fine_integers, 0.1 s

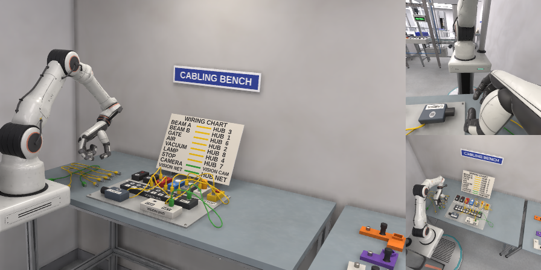R 458 27 138, -20 -47 -86, -93 37 1, 13, tips 24 43 154, 24 91 157, 9 62 105, -14 57 93, -30 55 85. Base. Camera -794 -1199 671, 85 47 -22, 50 -87 6
45828,2731,13755,14952,-22022,4034,1264,2432,4263,15411,2446,9088,15667,923,6226,10474,-1418,5709,9346,-3048,5548,8484,0,0,0

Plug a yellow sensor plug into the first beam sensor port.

44802,5340,12464,13815,-22641,3728,1243,2437,4326,15442,2449,9001,15613,918,6243,10503,-1422,5717,9366,-2954,5498,8469,-2,-4,-1
